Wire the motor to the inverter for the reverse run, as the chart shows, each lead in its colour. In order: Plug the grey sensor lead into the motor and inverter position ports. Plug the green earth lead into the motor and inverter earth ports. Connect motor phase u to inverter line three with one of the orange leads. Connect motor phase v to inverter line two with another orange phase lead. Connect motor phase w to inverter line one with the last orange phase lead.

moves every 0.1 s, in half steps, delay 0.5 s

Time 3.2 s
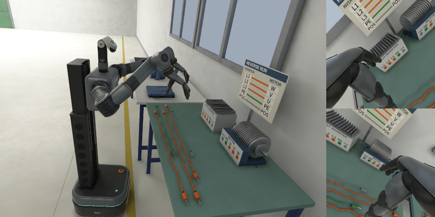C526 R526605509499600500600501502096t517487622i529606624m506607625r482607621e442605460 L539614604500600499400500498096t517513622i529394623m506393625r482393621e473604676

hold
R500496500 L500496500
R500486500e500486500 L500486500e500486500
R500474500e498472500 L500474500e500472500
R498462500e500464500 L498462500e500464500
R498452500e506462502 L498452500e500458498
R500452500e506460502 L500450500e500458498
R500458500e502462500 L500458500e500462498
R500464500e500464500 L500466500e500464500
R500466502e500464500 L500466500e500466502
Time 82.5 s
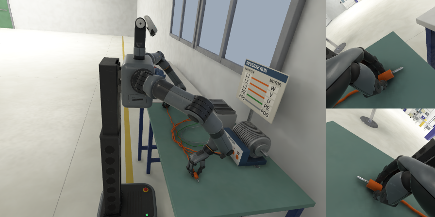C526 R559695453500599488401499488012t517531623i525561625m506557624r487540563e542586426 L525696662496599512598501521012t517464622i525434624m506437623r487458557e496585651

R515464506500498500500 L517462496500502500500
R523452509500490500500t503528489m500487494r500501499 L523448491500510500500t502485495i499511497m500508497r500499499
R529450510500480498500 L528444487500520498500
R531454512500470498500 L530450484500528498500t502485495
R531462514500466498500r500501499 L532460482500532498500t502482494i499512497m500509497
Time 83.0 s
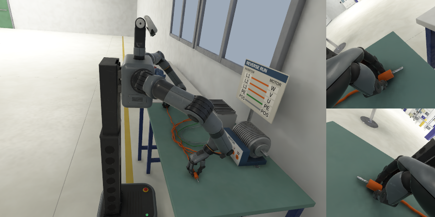C526 R560693453500599487401499487012t516531623i525561625m506557624r487540558e542585426 L526693662496599512598501521012t517465622i525435624m506437623r487458557e496584651

R532470516500464498500 L537466478500534500500t502483494i499511497m500508497
R534474516500464498500 L537470476500534500500t502481494m500509497
R536476519500466498500 L538474472500534498500t503478492i499513496m500510496
R534480520500466498500 L538478468500532498500t503480492i499512496
R534484520500464498500 L541482465498532498500t503478492i499514496m500511496e523490491
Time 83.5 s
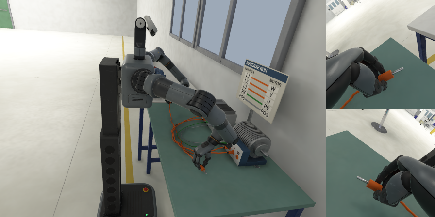C526 R567682456504599489405500467012t516531623i525561625m506557624r487541557e544579428 L533681658500599512600499501013t517466623i525435625m506438624r486457556e495576652

R534488520502464500500 L541486463498534498500t503480492i499513496m500510496
R535490523502466500500e517488528 L541490461500534498500t502482494i499512497m500509497
R535494523500466498500 L540494457500534500500t502483494i499511497
R533496522500464498500 L540498457498534500500
R531500524502464498500 L540500457498534498500
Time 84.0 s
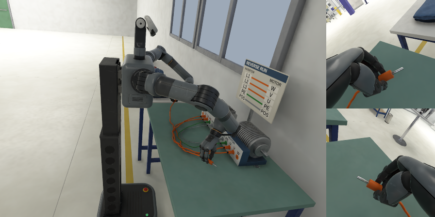C526 R577676461509599491422502438012t516531623i525561625m506557624r487542557e548575433 L544674650506599511595498470012t517465623i525435625m506438624r486457556e499573650

R529504524502464498500 L538502454498532498500
R530506522502464498500 L538506452498532498500
R530508522502464498500 L538510454498534498500
R530510522502466498500 L536514456498534498500
R526514521502466498500 L533516458498534498500
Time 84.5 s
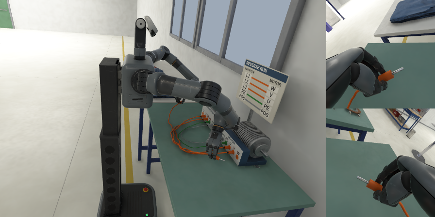C526 R587675468512599497449503414012t516531623i525561625m506557625r487542557e551573440 L556673638510599507579496438013t516466623i525435625m506438624r486457556e507573647

R524516521502464498500 L533518460498534500500
R524518519502464500500 L533522464498534500500
R524520515502466500500 L530524469498534498500
R523522513502466500500 L529526475498534498500t503480493i499513496m500510496
R521524513502466498500 L527528479498530500500t503477491i499514495m500512495e520506482
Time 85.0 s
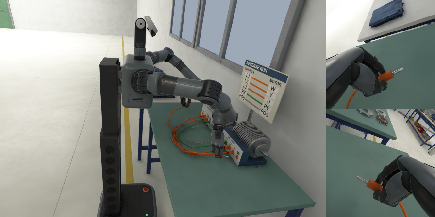C526 R595677474513599502477505403012t516531623i525561625m506557624r487542557e554574445 L565676627513599502558494419013t516466623i525435625m506438624r486457556e515576642

R519526510502478498500 L526530489500518500500t503475490i499516495m500513494e520510484
R517524506 L523526495500508498500
R510514503 L512518498
Lt503477491i499514495m500511495
Lt503482494i499511497m500509497
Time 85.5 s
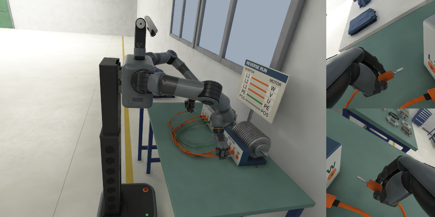C526 R601683478511599508510507401012t516531623i525561625m506557624r487542557e555576448 L574683618513599496530492405012t516466623i525436625m506438624r486457556e521579638

hold
hold
Li499512496m500509496
R506500501 L506498501500498502500
R514500502 L514498504
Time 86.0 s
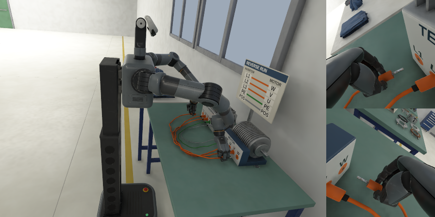C526 R603686479511599509513507401012t516531623i525561625m506557624r487542557e556578449 L577687618513599496526492404012t516466623i525436625m506438625r486457556e523581635

R520500502 L522498505500496502500
R524500503 L528498505500496502500
R526500503 L530498506500498502500
R524500503 L526498505
R520500504 L522498505
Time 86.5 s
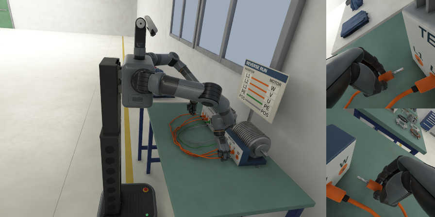C526 R605686479511599509513507401012t516531623i525561625m506557624r487542557e556579450 L579687618513599496527492404012t516466623i525436625m506439624r486457556e524582635

R516500504 L518500504
R516498502 L516500504
R518498502 L518500502t503478492i499513496m500510496
R522500505 L522498503t503475491i499514496m500511495
R524500503 L523498507t503478492i499513496m500510496
